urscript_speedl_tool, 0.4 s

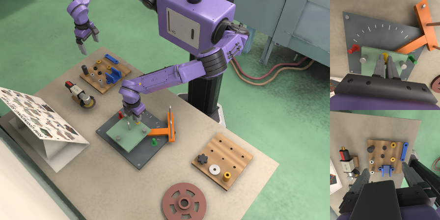R -421 943 1059, 0 100 0, 45 0 89, 94. L -172 1044 678, 0 100 0, 75 0 -66, 11. Base. Camera 1965, -3 82 57, 100 4 0

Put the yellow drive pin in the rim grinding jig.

speedl(in_tool([0.000, 0.000, 0.000, 0.00, 0.00, 0.00]), a=5) # right
rq_move(0) # right
speedl(in_tool([0.000, -0.001, 0.002, 0.00, 0.00, 0.00]), a=5) # left
rq_move(137) # left
set_base([0.000, 0.000, 0.000])
